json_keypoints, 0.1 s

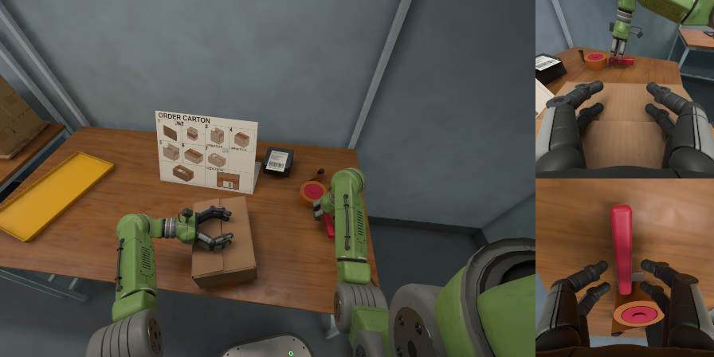R 512 -313 50, 20 -2 -98, 10 100 0, 45, tips 18 -31 147, 18 30 146, -18 31 147, -18 -31 147. L 471 51 141, 1 -95 -31, -100 -1 0, 60, tips 18 38 146, 18 -38 147, -18 -40 147, -18 41 147. Base. Camera 108 -15 797, 63 -11 -77, -18 -98 0
{"right": {"points": [487.8, -310.7, 167.5, 508.7, -345.1, 49.8, 515.1, -280.2, 50.1], "thumb": [18.3, -30.8, 146.9], "index": [18.4, 30.4, 146.2], "middle": [-18.4, 30.6, 146.7], "ring": [-18.4, -30.6, 146.6]}, "left": {"points": [470.0, 164.8, 177.8, 431.0, 50.2, 141.0, 510.8, 50.8, 141.0], "thumb": [18.3, 37.9, 146.3], "index": [18.4, -38.0, 146.8], "middle": [-18.4, -40.4, 146.6], "ring": [-18.4, 40.6, 147.0]}, "base": [0.0, 0.0, 0.000]}

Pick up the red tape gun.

{"right": {"points": [487.6, -309.7, 152.7, 508.7, -344.3, 35.1, 515.2, -279.3, 35.3], "thumb": [19.0, -31.2, 146.3], "index": [18.4, 30.4, 146.3], "middle": [-18.4, 31.0, 146.8], "ring": [-18.4, -30.4, 146.6]}, "left": {"points": [468.1, 164.7, 173.3, 428.4, 50.4, 136.4, 508.7, 50.8, 136.1], "thumb": [18.3, 38.1, 146.3], "index": [18.4, -37.7, 146.1], "middle": [-18.4, -35.6, 146.6], "ring": [-18.4, 42.6, 147.0]}, "base": [0.0, 0.2, 0.000]}
